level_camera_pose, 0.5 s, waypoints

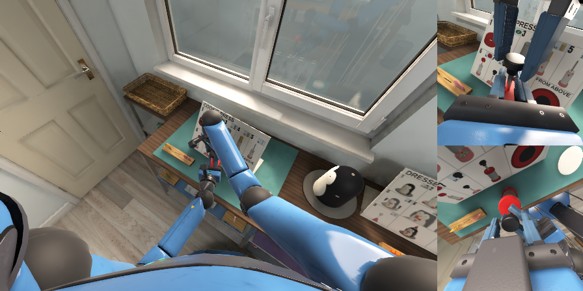R -26 695 453, 0 100 0, 62 0 -78, 48. L -25 735 453, 13 21 97, 99 0 -14, 22. Base. Camera 931, 0 81 58, 100 0 0
R494674363500600500562500422048 L494684363513521597599500486022 B500500500

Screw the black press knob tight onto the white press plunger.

R494674363501600500597499525048 L494686363
